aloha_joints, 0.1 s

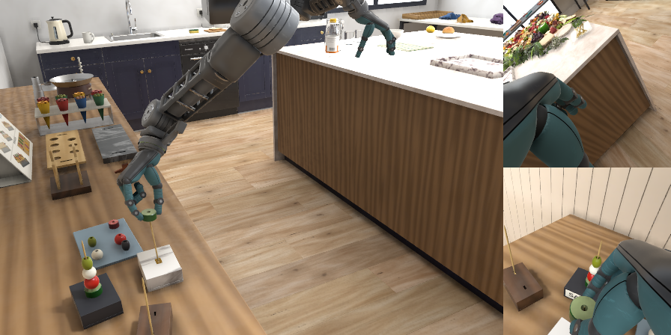R joints -22 73 -110 108 -7 -73 -88, -281 -523 168, 18 -39 -90, -87 -50 5, 16, tips 16 25 124, 15 65 125, 6 45 62, -10 43 56. L joints 60 24 -77 117 28 -98 81, 460 -6 379, 0 0 -100, -100 0 0, 96, tips 15 12 123, 21 -106 124, 4 -106 125, -13 -107 122. Torso joints 591. Base. Camera -175 -1371 632, 14 90 -41, 99 -17 -4
[1.045, 0.421, -1.344, 2.043, 0.487, -1.705, 1.408, 1.00, 0.015, 0.012, 0.123, 0.021, -0.106, 0.124, 0.004, -0.106, 0.125, -0.013, -0.107, 0.122, -0.377, 1.277, -1.927, 1.878, -0.115, -1.266, -1.529, 0.16, 0.016, 0.025, 0.124, 0.015, 0.065, 0.125, 0.006, 0.045, 0.062, -0.010, 0.043, 0.056, 0.591, 0.000, 0.000, 0.000]

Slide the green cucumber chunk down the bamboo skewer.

[1.046, 0.422, -1.344, 2.044, 0.488, -1.705, 1.408, 1.00, 0.015, 0.012, 0.123, 0.021, -0.106, 0.124, 0.004, -0.106, 0.125, -0.013, -0.107, 0.122, -0.376, 1.274, -1.926, 1.874, -0.112, -1.263, -1.532, 0.01, 0.016, 0.039, 0.121, 0.017, 0.052, 0.121, 0.006, 0.044, 0.063, -0.010, 0.042, 0.057, 0.590, 0.000, 0.000, 0.000]
